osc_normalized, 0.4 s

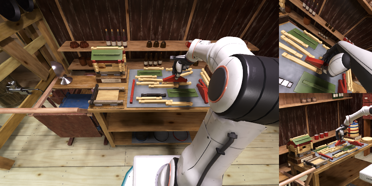R 657 -108 110, -1 0 -100, 100 -5 -1, 13, tips 21 48 176, 34 82 178, 9 83 178, -15 61 80, -31 60 72. Base. Camera 20 156 634, 67 -1 -74, -1 -100 0

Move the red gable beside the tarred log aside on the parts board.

[0.216, -0.482, -0.019, 0.011, -0.001, -0.009, 0.99, 0.000, 0.000, 0.000, 0.000, 0.000, 0.000, 0.000, 0.000, 0.000, 0.000, 0.000, 0.000, 0.000, 0.000, 0.000, 0.000, 0.000, 0.000]
